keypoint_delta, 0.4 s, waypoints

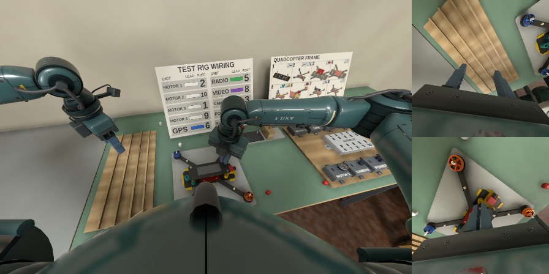R 66 413 266, 0 100 0, 85 0 -53, 5. L -286 330 269, 0 100 1, 81 1 -59, 62. Base. Head 0 48. Camera 479, 0 74 67, 100 0 0

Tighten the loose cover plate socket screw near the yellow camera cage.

R500500500521499506479499493 L500499501 B500500500 E500499
